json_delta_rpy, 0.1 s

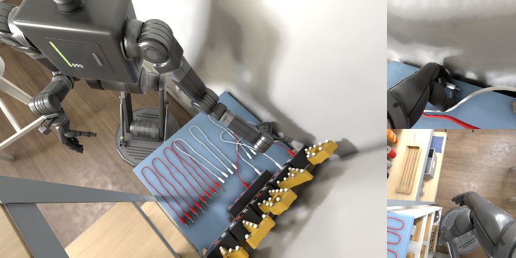R 263 -88 122, 4 69 -72, 53 -62 -58, 96, tips 15 -12 123, 21 106 124, 4 106 125, -13 107 122, -28 104 102. L 76 762 -1, -1 42 -91, 100 2 0, 12, tips 17 -28 107, 17 -66 108, 6 -43 74, -10 -40 66, -22 -39 59. Base. Camera 449 380 940, -35 -1 -94, -11 99 3

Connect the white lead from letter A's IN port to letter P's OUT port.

{"left": {"position": {"x": 1.8, "y": -2.3, "z": -0.1}, "rotation": {"roll": 0.0, "pitch": 0.0, "yaw": -3.3}, "grip": 0.13}}
